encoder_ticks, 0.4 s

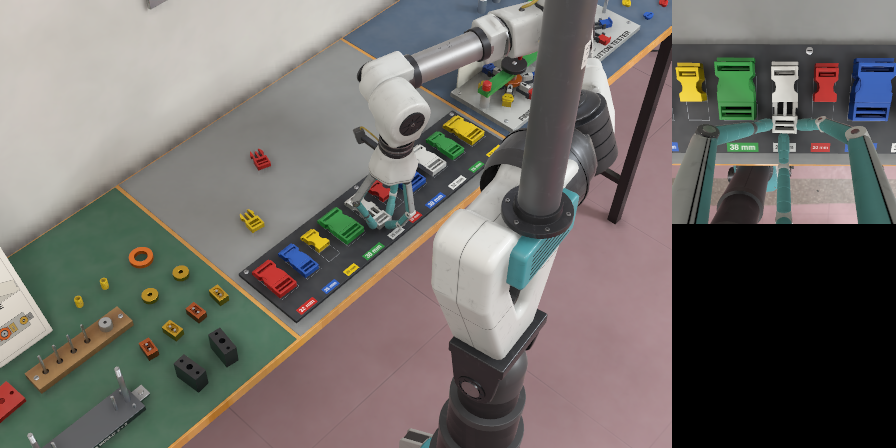R joints 67 64 -79 132 -110 87 14, 344 -198 22, 7 -1 -100, -59 -80 -4, 22, tips 0 -22 200, 19 13 200, -6 3 199. Torso joints 349. Camera -310 765 1362, 41 -51 -76, -79 -61 -1
2811,2773,1147,3545,793,3040,2204,22,0,-22,200,19,13,200,-6,3,199,349

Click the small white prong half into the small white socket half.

2814,2768,1150,3520,797,3036,2184,7,0,-13,198,10,0,196,-6,3,199,349
